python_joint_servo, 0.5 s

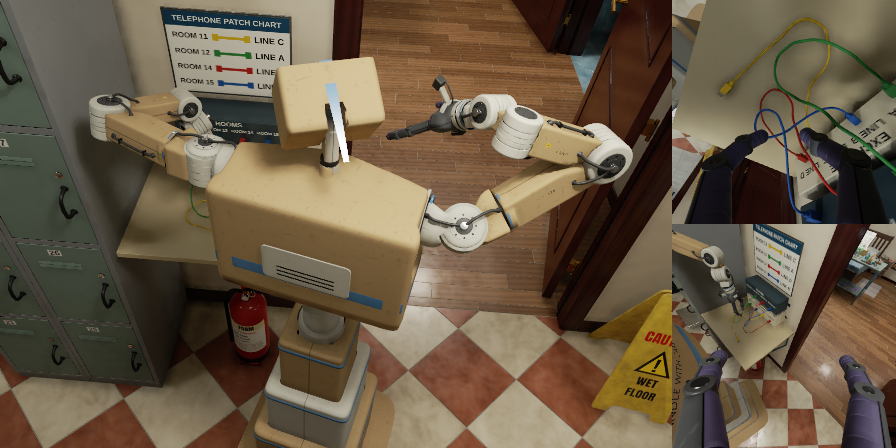R joints 127 49 -38 143 -78 33 -116, 248 -125 587, 48 64 -60, 84 -53 11, 126, tips 0 -74 146, 0 74 147. L joints 84 82 -100 117 -61 -8 -5, 317 422 161, 20 -15 -97, 60 80 1, 36, tips 0 26 146, 0 -26 147. Torso joints 709. Base. Camera -798 -248 1383, 64 18 -74, 32 -95 4
right.servo_j([2.222, 0.855, -0.670, 2.504, -1.359, 0.582, -2.028])
right.gripper.move(0.126)
right.move_thumb(0.000, -0.074, 0.146)
right.move_index(0.000, 0.074, 0.147)
left.servo_j([1.460, 1.434, -1.751, 2.049, -1.059, -0.136, -0.083])
left.gripper.move(0.036)
left.move_thumb(0.000, 0.026, 0.146)
left.move_index(0.000, -0.026, 0.147)
torso.move(0.709)
base.move(0.000, 0.000, 0.000)

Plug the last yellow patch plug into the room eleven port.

right.servo_j([2.221, 0.855, -0.670, 2.506, -1.358, 0.580, -2.028])
left.servo_j([1.361, 1.394, -1.960, 2.080, -0.816, -0.096, -0.787])
left.move_thumb(0.000, 0.027, 0.146)
left.move_index(0.000, -0.027, 0.147)
